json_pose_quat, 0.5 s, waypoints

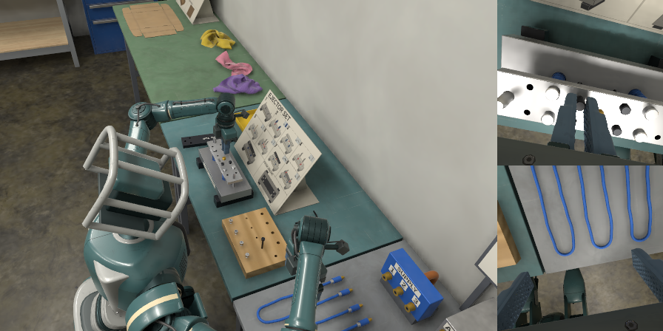R 384 -251 247, 0 0 -100, 0 -100 0, 110. L 434 408 139, 0 0 -100, -2 -100 0, 10. Base. Camera 15 -673 1140, 32 66 -68, 92 -39 5
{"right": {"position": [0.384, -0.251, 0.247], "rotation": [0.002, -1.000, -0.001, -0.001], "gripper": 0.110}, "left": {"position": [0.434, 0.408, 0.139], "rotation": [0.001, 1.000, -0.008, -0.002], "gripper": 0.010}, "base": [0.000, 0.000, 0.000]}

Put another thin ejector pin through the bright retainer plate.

{"right": {"rotation": [0.003, -1.000, -0.002, -0.001]}, "left": {"position": [0.434, 0.408, 0.127], "rotation": [0.001, 1.000, -0.004, 0.002], "gripper": 0.020}}
